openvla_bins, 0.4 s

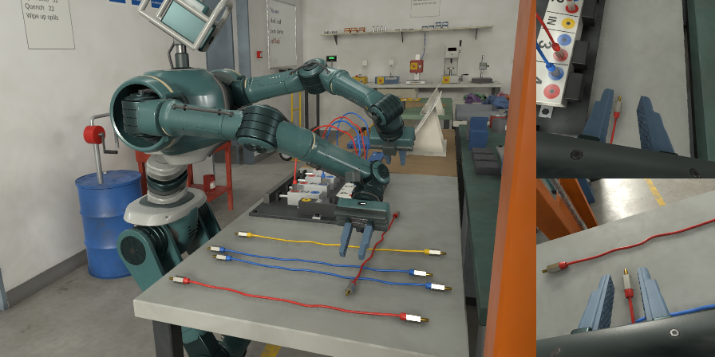R 174 150 943, -33 75 -58, -90 -8 42, 28. L 358 -53 1283, 32 56 77, 90 9 -44, 28. Base. Camera 469, -3 -97 -26

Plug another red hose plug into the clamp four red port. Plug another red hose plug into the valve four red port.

128 138 131 128 128 128 65 129 201 145 128 128 128 66 128 128 128
